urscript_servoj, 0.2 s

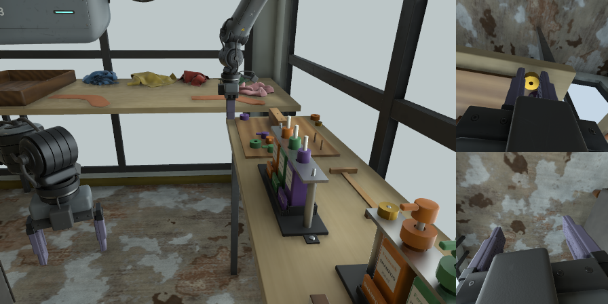R joints 7 -5 -37 91 0 -99 38, 391 24 750, 0 0 -100, 0 -100 0, 94. L joints 114 68 106 120 52 -11 -21, -89 544 832, 0 0 -100, -96 30 0, 24. Torso joints 420. Base. Camera 938 128 1163, -85 34 -40, 37 93 1
servoj([0.1184, -0.0912, -0.6493, 1.5818, -0.0042, -1.7312, 0.6587]) # right
rq_move(0) # right
servoj([1.9826, 1.1890, 1.8513, 2.0997, 0.9136, -0.1839, -0.3634]) # left
rq_move(191) # left
set_torso([0.420])
set_base([0.000, 0.000, 0.0000])

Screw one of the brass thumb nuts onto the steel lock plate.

servoj([0.1198, -0.0917, -0.6481, 1.5806, -0.0045, -1.7311, 0.6579]) # right
servoj([2.0014, 1.0716, 1.8115, 2.1804, 0.9391, -0.1683, -0.2089]) # left
rq_move(210) # left
